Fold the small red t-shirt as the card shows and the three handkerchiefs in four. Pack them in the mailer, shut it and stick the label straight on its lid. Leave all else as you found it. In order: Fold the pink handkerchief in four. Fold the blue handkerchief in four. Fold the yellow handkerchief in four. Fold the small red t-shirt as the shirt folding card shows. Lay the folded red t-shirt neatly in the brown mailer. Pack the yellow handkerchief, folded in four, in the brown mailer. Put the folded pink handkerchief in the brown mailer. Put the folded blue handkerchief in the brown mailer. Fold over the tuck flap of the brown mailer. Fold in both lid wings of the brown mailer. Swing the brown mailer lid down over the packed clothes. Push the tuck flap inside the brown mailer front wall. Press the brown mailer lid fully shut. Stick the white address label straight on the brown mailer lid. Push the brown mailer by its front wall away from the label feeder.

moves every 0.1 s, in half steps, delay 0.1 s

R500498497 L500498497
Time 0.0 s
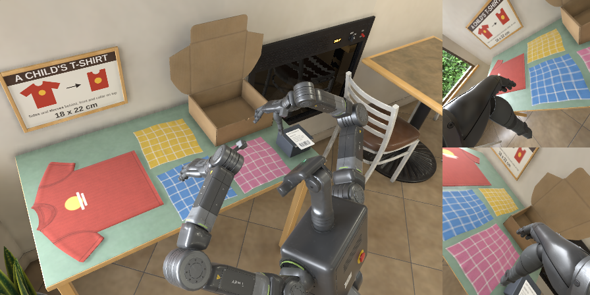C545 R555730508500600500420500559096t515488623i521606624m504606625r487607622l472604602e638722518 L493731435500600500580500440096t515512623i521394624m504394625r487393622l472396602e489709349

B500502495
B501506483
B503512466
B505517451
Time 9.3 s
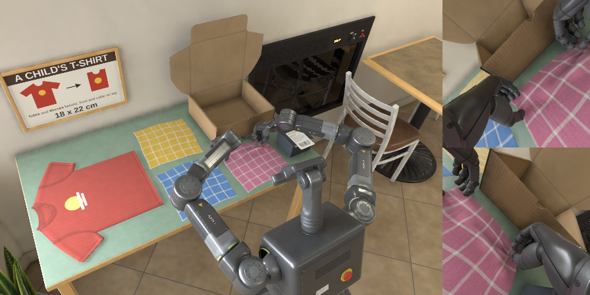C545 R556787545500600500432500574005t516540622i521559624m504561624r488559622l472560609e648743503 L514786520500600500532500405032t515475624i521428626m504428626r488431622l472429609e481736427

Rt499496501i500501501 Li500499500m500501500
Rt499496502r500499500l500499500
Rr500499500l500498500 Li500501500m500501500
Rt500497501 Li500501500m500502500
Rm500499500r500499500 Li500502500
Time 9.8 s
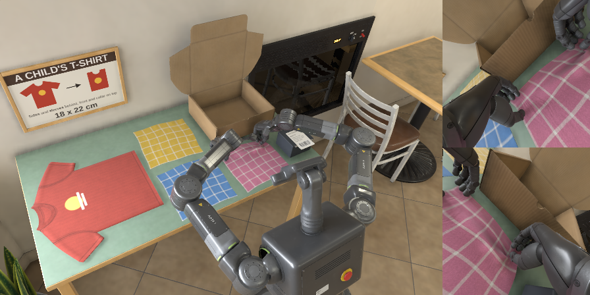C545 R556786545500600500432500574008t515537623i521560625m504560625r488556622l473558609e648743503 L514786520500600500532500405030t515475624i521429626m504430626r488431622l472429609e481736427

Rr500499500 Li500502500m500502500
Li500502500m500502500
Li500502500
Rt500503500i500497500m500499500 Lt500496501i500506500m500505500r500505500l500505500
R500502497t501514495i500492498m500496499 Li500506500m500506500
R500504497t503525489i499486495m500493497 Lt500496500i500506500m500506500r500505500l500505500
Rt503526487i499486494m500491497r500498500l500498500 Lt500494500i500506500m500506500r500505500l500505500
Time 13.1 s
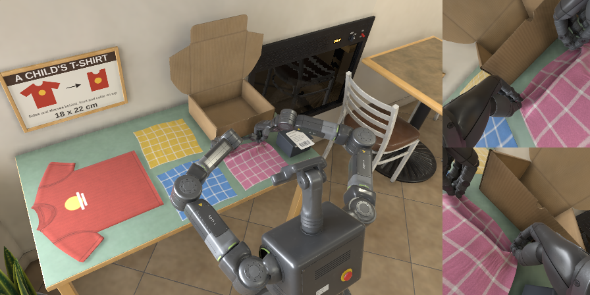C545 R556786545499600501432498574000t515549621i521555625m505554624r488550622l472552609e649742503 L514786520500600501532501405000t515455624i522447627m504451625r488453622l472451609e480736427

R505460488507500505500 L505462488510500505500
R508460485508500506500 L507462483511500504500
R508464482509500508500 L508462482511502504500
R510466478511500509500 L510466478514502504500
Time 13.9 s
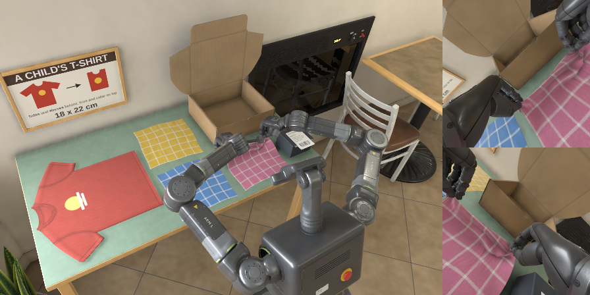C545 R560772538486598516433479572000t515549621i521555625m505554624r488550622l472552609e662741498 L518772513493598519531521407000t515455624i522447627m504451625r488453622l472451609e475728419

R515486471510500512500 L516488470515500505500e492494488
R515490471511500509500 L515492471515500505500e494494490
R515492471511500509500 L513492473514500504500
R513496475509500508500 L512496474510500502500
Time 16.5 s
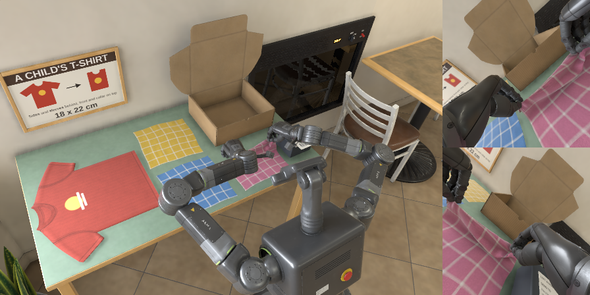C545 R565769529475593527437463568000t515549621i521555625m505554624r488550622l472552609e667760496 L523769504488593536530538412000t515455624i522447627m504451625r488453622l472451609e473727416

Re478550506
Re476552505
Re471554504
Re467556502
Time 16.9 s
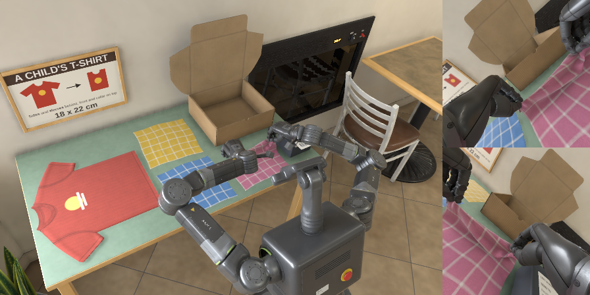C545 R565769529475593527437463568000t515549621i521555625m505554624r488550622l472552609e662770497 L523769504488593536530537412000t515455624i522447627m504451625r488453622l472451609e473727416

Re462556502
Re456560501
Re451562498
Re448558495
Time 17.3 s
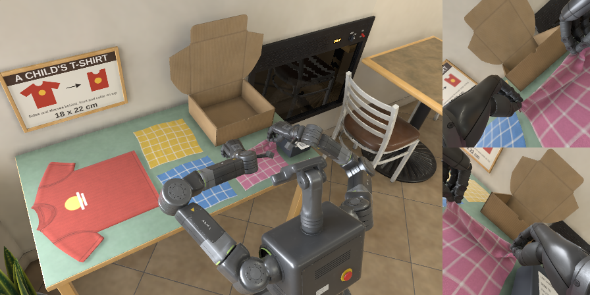C545 R565769529475593527437463568000t515549621i521555625m505554624r488550622l472552609e654783497 L523769504488593536530537412000t515455624i522447627m504451625r488453622l472451609e473727416

R503498492504500502500 L503496492503500500500
R507498486507500505500 L508498485507500502500
R511500482508500506500 L511500480510500505500
R513504478509500508500 L513504475511500504500
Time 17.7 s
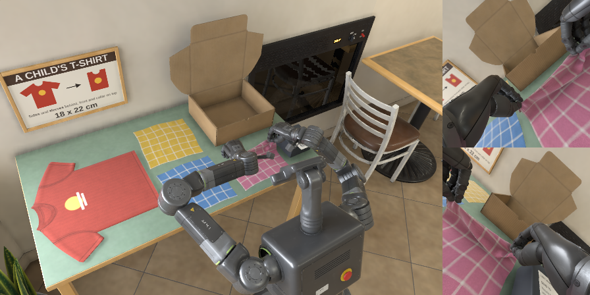C545 R566769528473592530438460567000t515549621i521555625m505554624r488550622l472552609e653788494 L524769502487591539529541413000t515455624i522447627m504451625r488453622l472451609e473727416

R514506477511500509500 L516506473514500504500
R515508474511500509500 L516506470515500505500e503502503
R515508474512500511500 L518508469515500505500
R515510474512500511500 L518508471515500505500
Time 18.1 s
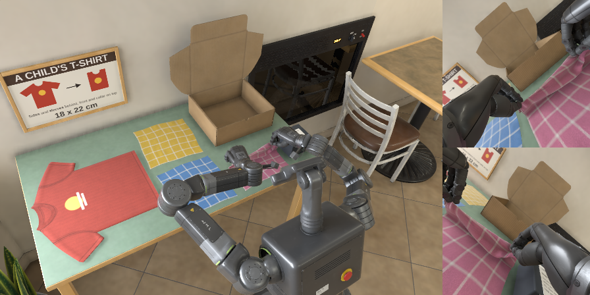C545 R569771523467587537441450564000t515549621i521555625m505554624r488550622l472552609e661792488 L527770497484586548528550418000t515455624i522447627m504451625r488453622l472451609e473728416

R515516474512500511500 L516518473515500505500
R513518475513500512500 L515520471515500505500
R514520477512500511500 L515522471515498505500e509514519
R513520478512500511500 L515524474515500505500
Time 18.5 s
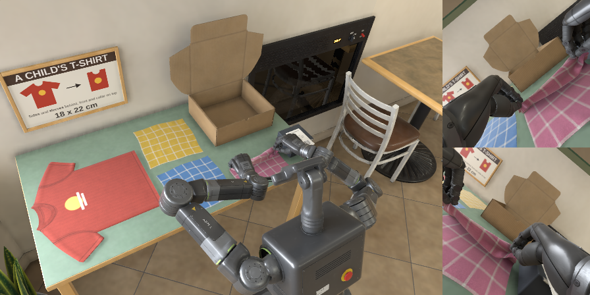C545 R572774519459580545446440559000t515549621i521555625m505554624r488550622l472552609e670797479 L531774492481580557526560424000t515455624i522447627m504451625r488453622l472451609e474731419

R510522481511500509500e518544450 L513524478515500505500
R505514488e504536465 L510524478514500504500
R502504496503500503500 L507516483
hold
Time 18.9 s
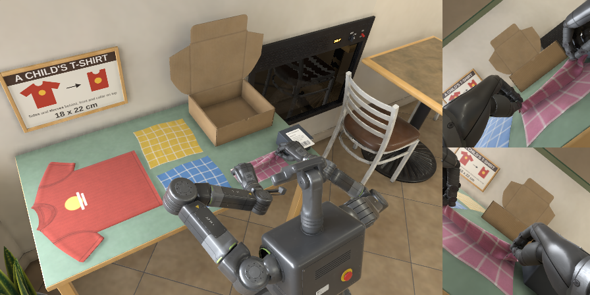C545 R574778516455575549449434555000t515549621i521555625m505554624r488550622l472552609e673803472 L533779488479573565524569431000t515455624i522447627m504451625r488453622l472451609e476736423

R499498498
hold
Rt504521488
Rt503513493i499488495m500496498r499504500l500503501 Lt503477488i497517493m501504497r499496500l499496501
Rt501495500i500501499m499506500r499511500l499509501 L499498498t501498497i499499499m500491500r499486501l498486501
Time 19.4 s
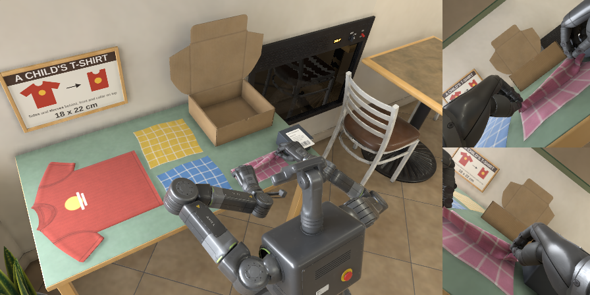C545 R574778516455574549450433555000t515549621i521555625m505554624r488551622l472553609e673804472 L534779487478573565524568431000t514455624i521447627m504451625r488452622l472451609e477736423

Rt500478503i500511500m499513500r500514500l500515500 Lt501518500i500487499m500484500r499477502l499479501
Rt499473504i500514500m500514501r500516500l501516499 Lt502522501i502485499m500482500r500485500
Rt499479503m500511501 Lt501522502i501484499m500486500r501493498l501492499
Rt500491501m500505501r500506500l500506500 L500498497t500509501i500493500m500493500r501496498l502495499
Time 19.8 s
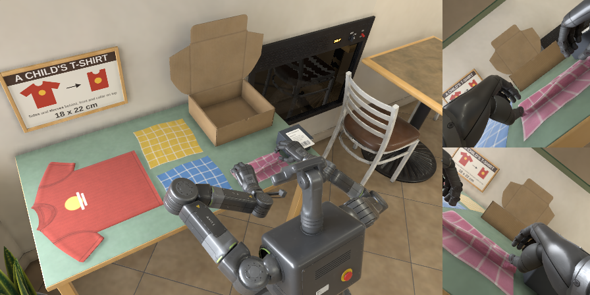C545 R574778516455574549450433555028t515525624i521569625m504568625r487568622l473570609e673804472 L534779488478573565524568431028t515475624i521431626m504432625r487433622l471431610e477736423

Rt500498500i500501500 Li500499500m500498500
Rl500501500 Lt500499500
hold
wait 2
R499492498496500495500i500501500r500501500l500501500 L499492498496500498500t500501500i500499500m500499500
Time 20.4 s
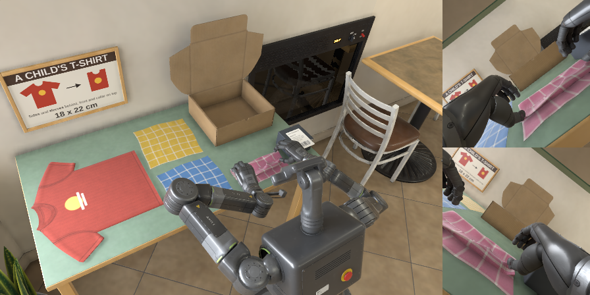C545 R574778516455574549450433555032t515523624i521570625m504570625r487570622l472572609e673804472 L534779488478573565524568431031t515477624i521430626m504430625r488429621l473427610e477736423

R496484498492500491500t500498500i500502500m500502500r500502500l500502500 L499486498490500498500t500502500i500498500m500498500r500498500l500498500
R496478498488500489500 L497480500486500496500
R497476500485500486500t500497500i500502500m500503500r500503500l500503500 L496476498483500493500t500502500i500498500m500498500r500497500l500497500
R497474500484500485500r500502500 L496472498481500493500i500498500
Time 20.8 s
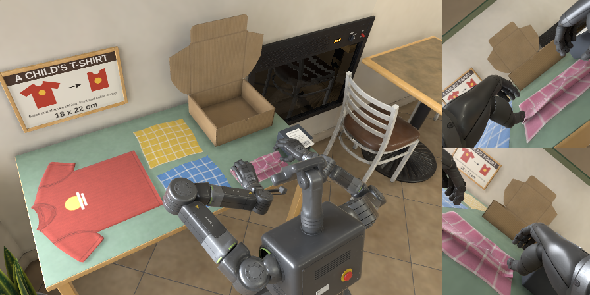C545 R574775516460580544446440559035t515522624i521572625m504572625r487572622l472574609e669797481 L533777488480578559525562426035t515478624i521428626m504428625r488428621l473426610e475733420

R496472498483500483500t500498500i500502500m500502500r500502500l500502500 L497472500481500493500t500502500i500498500m500498500r500498500l500498500e496474483
R496472498484500485500i500502500 L499472498482500494500t500502500i500498500e497472484
R496474498485500486500t500498500i500502500m500502500r500502500l500502500 L499474498482500494500t500502500i500498500m500498500r500498500l500498500
R496480498487500488500m500501500 L499478498485500495500r500499500
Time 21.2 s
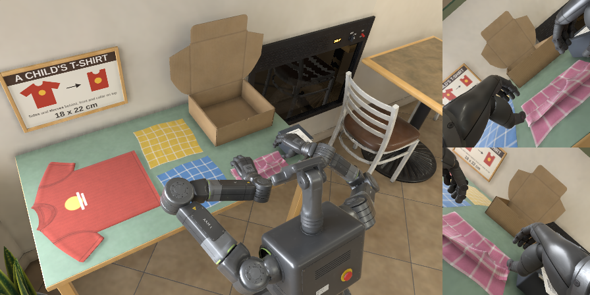C545 R573771516469589534440454565039t515520624i521574625m504574625r487574622l472576609e661789491 L533772487484587547528550418039t515480624i521426626m504426625r488425621l473423610e474727417

R496482498489500491500 L497482500489500496500t500501500
R497488497495500494500 L497490497493500498500
hold
R500498497500500500500 L500496497
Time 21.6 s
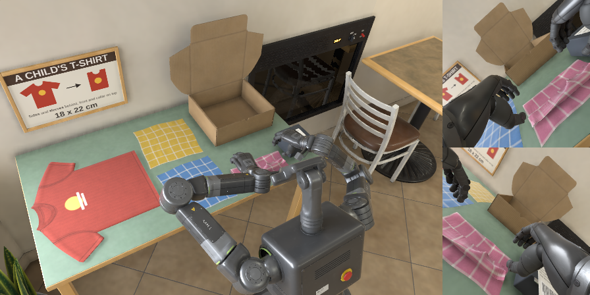C545 R573768516475593528437462568041t515519624i521575625m504575625r487576622l472578609e657786494 L533769487486590540529543414041t515481624i521425626m504425625r488424621l473422610e474726416

R500498497
hold
Re523474499
Re547448499
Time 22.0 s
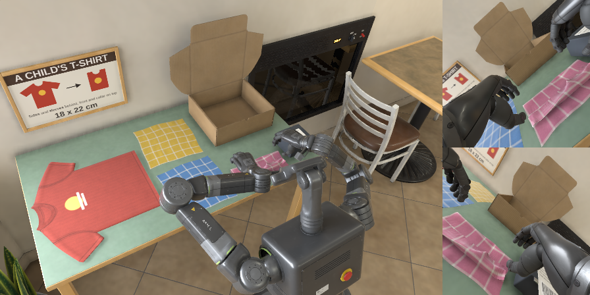C545 R573768516475593528437463568041t515519624i521575625m504575625r487576622l472578609e659784494 L533769487486590540529543414041t515481624i521425626m504425625r488424621l473422610e474726416

Re551438498
Re544440496
Re539442493
Re533444492
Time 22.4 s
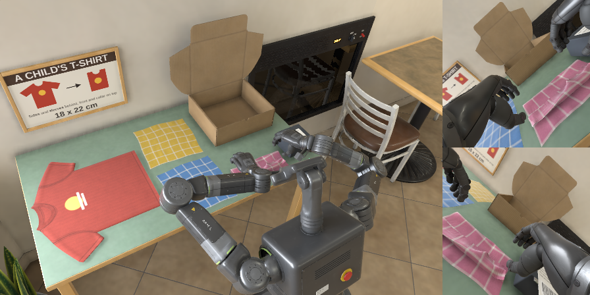C545 R573768516475593528437462568041t515519624i521575625m504575625r487576622l472578609e669771493 L533769487486590540529543414041t515481624i521425626m504425625r488424621l473422610e474726416

Re527448492
Re525452492
Re519456491
Re515460493
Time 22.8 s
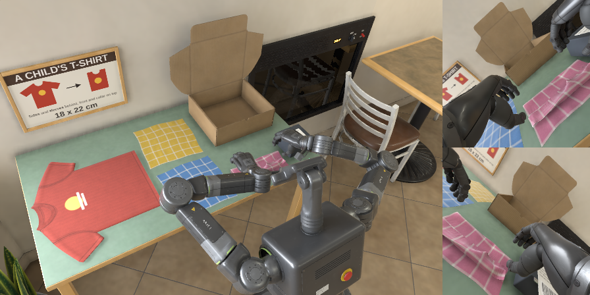C545 R573768516475593528437462568041t515519624i521575625m504575625r487576622l472578609e675760491 L533769487486590540529543414041t515481624i521425626m504425625r488424621l473422610e474726416

Re515462493
Re510470494
hold
hold
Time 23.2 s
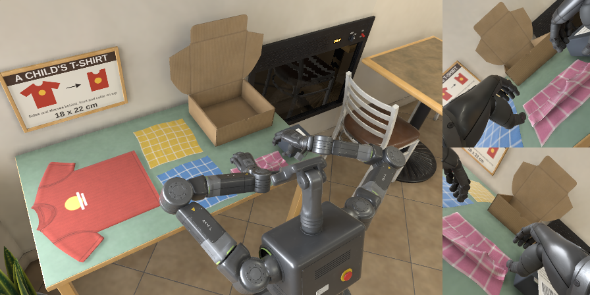C545 R573768516475593528437462568041t515519624i521575625m504575625r487576622l472578609e677754490 L533769487486590540529543414041t515481624i521425626m504425625r488424621l473422610e474726416

hold
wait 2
Lt515495501i501490500m500495501r500499500
Lt541473493i502465495m500479503r499487502l499496499
Lt551452477i504444481m500446494r497463498l495486497
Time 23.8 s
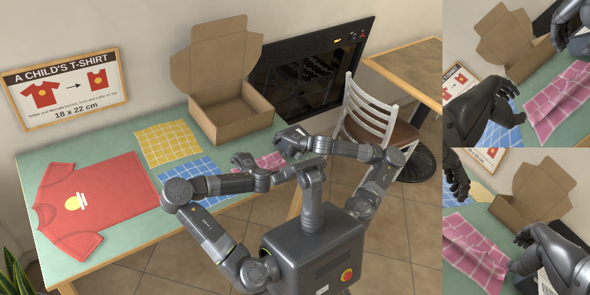C545 R573768516475593528437462568041t515519624i521575625m504575625r487576622l472578609e677754490 L533769487486590540529543414044t524479625i522418626m504422626r488424621l472422610e474726416

Lt535437461i504449475m500441485r496445486l491471489
Lt497437455i503469478m501454480r496450477l490467483
Lt486459469i502487488r498474484l494475484
Lt490485488m500490491r499490491
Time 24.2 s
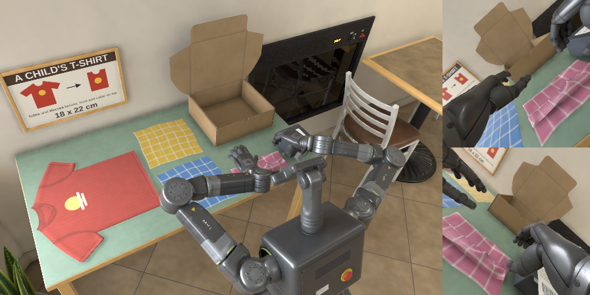C545 R573768516475593528437462568041t515519624i521575625m504575625r487576622l472578609e677754490 L533769487486590540529543414032t566405581i526360601m504357611r483364606l462389596e474726416

Lt500502502i497509509m500501501r500497497l499493493
Lt498515511i491538526m499538517r501521513l499504503
Lt489528513i491571528m500587505r504568515l505540515
Lt476539507i496580514m502593468r507594482l514574498
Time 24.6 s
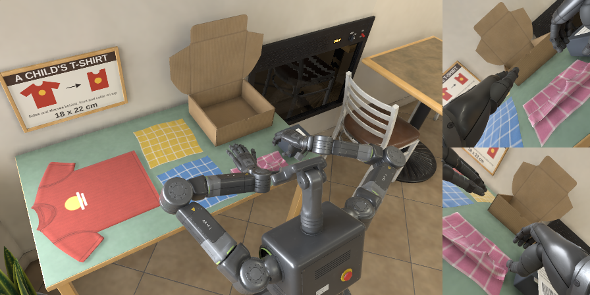C545 R573768516475593528437462568041t515519624i521575625m504575625r487576622l472578609e677754490 L533769487486590540529543414012t557407583i520382618m504377622r483373612l461385592e474726416

Lt468541496i499552502m502558450r506571453l515568469
Lt477529493i499522497m502518464r504530452l504537459
Li500505499l505509473
Lt493504496i500504499m500501496
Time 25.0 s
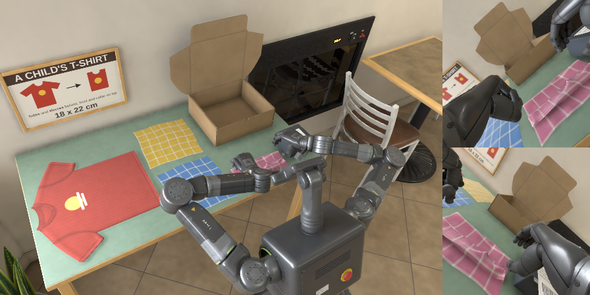C545 R573768516475593528437462568041t515519624i521575625m504575625r487576622l472578609e677754490 L533769487486590540529543414000t527452583i516446626m506456576r490459570l476461566e474726416

Rt501500500i500501500 Lt497502498i500503499r500500498l502500496
Rt516507501i500511500m500505501r500501500 Li500503499
Rt540526494i502532496m500517503r499512501l499504500 Lt499502500i500503499
Rt551547478i504553483m500552495r498535498l495515497
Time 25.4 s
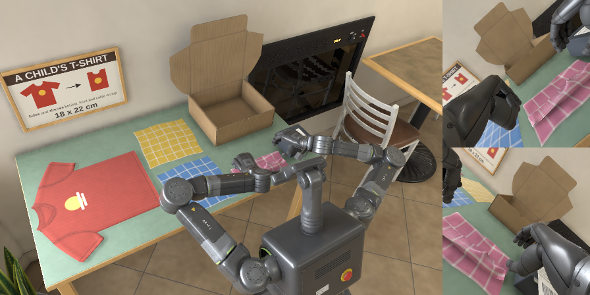C545 R573768516475593528437462568043t525522625i521582625m504578626r487577622l472578609e677754490 L533769487486590540529543414000t522455580i517451625m506456574r490460566l478461560e474726416

Rt536561461i505550477m500567479r496553487l492528490 Lt499501500
Rt501562455m501553475r496552476l490535481
Rt486542469l493528481 Li500499500
Rt490517487i500507493m500505496r500509492l498509493
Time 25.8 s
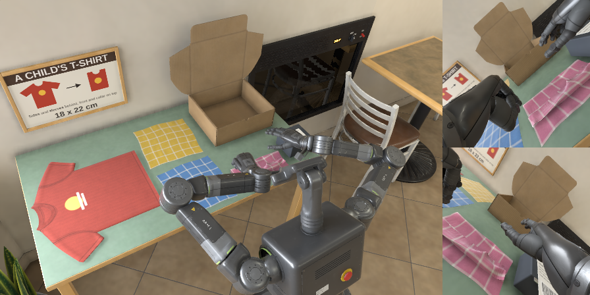C545 R573768516475593528437462568035t567593581i526637603m504648607r483636606l462612596e677754490 L533769487486590540529543414000t521456580i517453624m506456574r490460566l478461560e474726416

Rt498500501i497494506m500492507r501498502l500502498
Rt498485511i491465523m499455521r501476516l500492507 Li500498501
Rt488472514i491431527m500411503r504426512l505461514 Li500498501
Rt476461508i495422514m502409464r506407475l513428495
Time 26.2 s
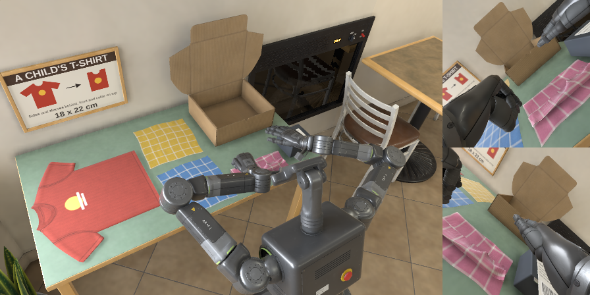C545 R573768516475593528437462568011t558593583i520618618m504620623r483625613l462613595e677754490 L533769487486590540529543414000t521456580i518454624m506456574r490460566l478461560e474726416

Rt468459495i499448502m503444454r506432449l514434467
Ri501475497r503475455l504464460
Ri500494499
Ri500498500m500499494r500500494l503500490
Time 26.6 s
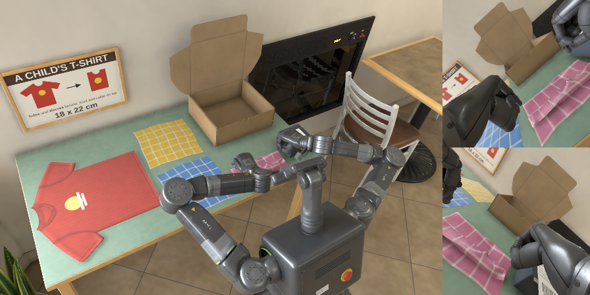C545 R573768516475593528437462568000t526549582i517554626m506544580r490540569l476539567e677754490 L533769487486590540529543414000t521456580i518452625m506456574r490460566l478461560e474726416

R499498498499498498500t498498499i500498499m500500495l502500495 L502498499
R498498501497496497500t498498499i500497499 L505498506496502498500
R498496501495496494500t498497499i500496499 L510498512492506497500
R497498503493494492500l500500499 L514500519489508496500
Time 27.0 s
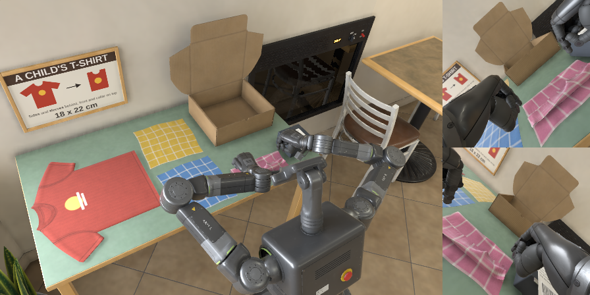C545 R573768516476593526435464568000t522546581i517551625m506543575r490540566l478539560e676754490 L534769488487591539528541413000t521456580i518452625m506456574r490460566l478461560e474726417

R495502504492492491500 L515502524486508496500
R495506504491490489500 L517502525483510496500
R497508505490490488500 L517504525483512496500
R497510505488490486500 L517508525483512496500e514504517
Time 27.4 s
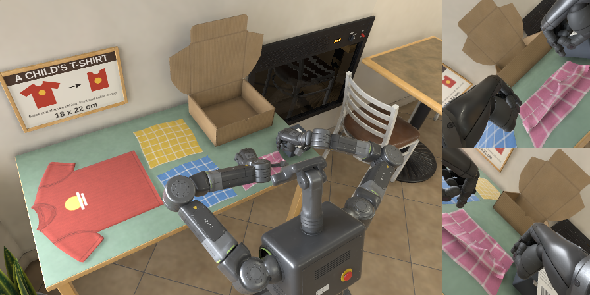C545 R572770517481596518429474565000t521544580i517548625m506543575r490540566l478539560e674754492 L537770494492595529523530407000t521456580i518452625m506456574r490460566l478461560e477727420

R495514507488490486500 L517510525480514496500e514504517
R498518507488488486500 L513512524480514496500e514506517
R498520507488488486500 L511516522482512494500
R498522507490490488500 L509520519482512494500
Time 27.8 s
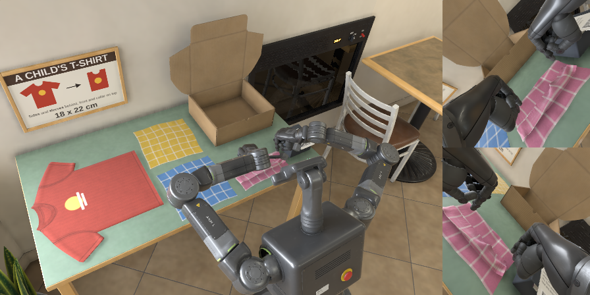C545 R572774519490599508422487561000t521544580i517548625m506543575r490540566l478539560e670754494 L541774499497599515514515402000t521456580i518452625m506456574r490460566l478461560e480728423

R500522506491492489500 L507518518483510496500
R500528503494496490500 L506524513487506498500
R500532503496498493500 L505532509490502498500
R501534504498500494500 L502538506493500498500
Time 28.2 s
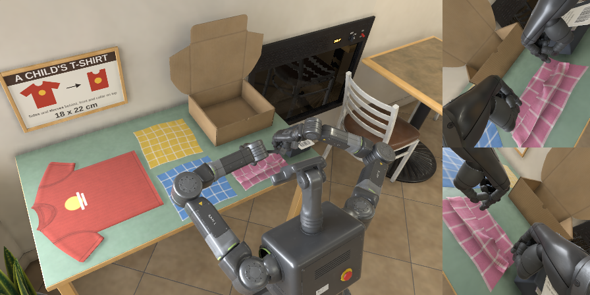C545 R572780520498600501418497558000t521544580i517548625m506543575r490540566l478539560e668755496 L543779502500600503509503400000t521456580i518452625m506456574r490460566l478461560e482732427

R503528503 L500534506494500500500
R500516500499500498500 L500520503
R500504497499500498500
hold
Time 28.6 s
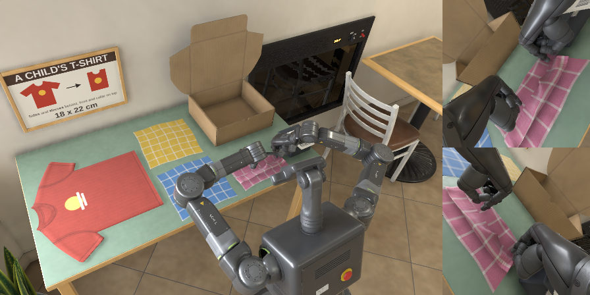C545 R573785521500600500418500558000t521544580i517548625m506543575r490540566l478539560e668757496 L543785504500600500508500400000t521456580i518452625m506456574r490460566l478461560e483735429

hold
R502496496 L500498494
R502496493 L502498490
R504496489 L504496486
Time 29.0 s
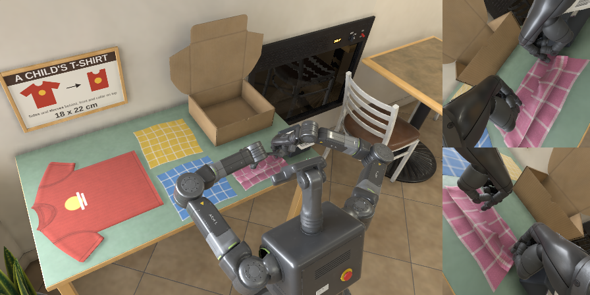C545 R573785521500600500418500558000t521544580i517548625m506543575r490540566l478539560e668756496 L543785503500600500509500400000t521456580i518452625m506456574r490460566l478461560e483735428

R507498486 L505496485
R508498485 L505498485
R505498485 L504498483
R505498485 L504496483
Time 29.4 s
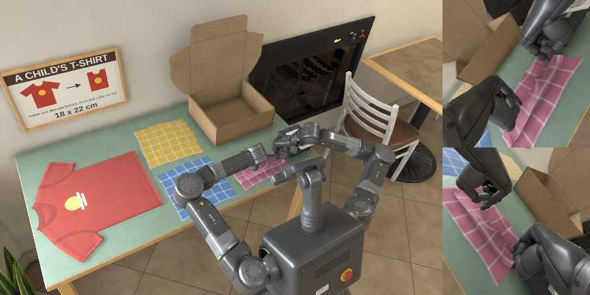C545 R575785518500600500418500558000t521544580i517548625m506543575r490540566l478539560e670756495 L545785500500600500508500400000t521456580i518452625m506456574r490460566l478461560e482735428

R507498483 L506496482e499490496
R510496484 L506498482
R507496483 L506498482
R505498485 L504498483
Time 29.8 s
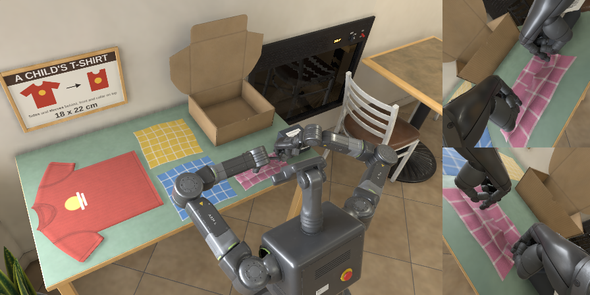C545 R576785515500600500418500558000t521544580i517548625m506543575r490540566l478539560e672756493 L546785497500600500509500400000t521456580i518452625m506456574r490460566l478461560e482733427

R505498488 L504496486
R505496488 L504496489
R505496490 L504498489
hold
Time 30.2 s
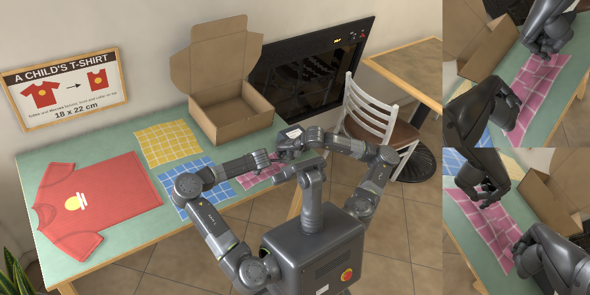C545 R577785513500600500418500558000t521544580i517548625m506543575r490540566l478539560e673756492 L547785495500600500509500400000t521456580i518452625m506456574r490460566l478461560e481733426

hold
R499498496
hold
hold
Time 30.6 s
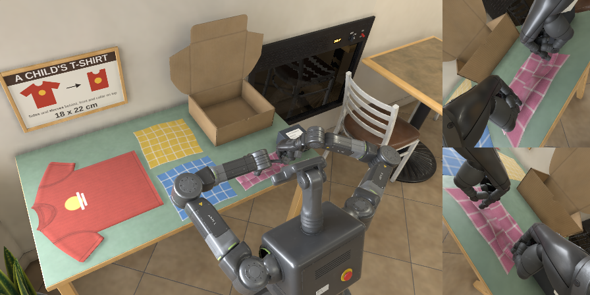C545 R578785513500600500418500558000t521544580i517548625m506543575r490540566l478539560e674756492 L547785494500600500509500400000t521456580i518452625m506456574r490460566l478461560e481733426

R496494498 L496494498
R492492497 L490492498
R489492496 L484492500
R487494498 L484494500
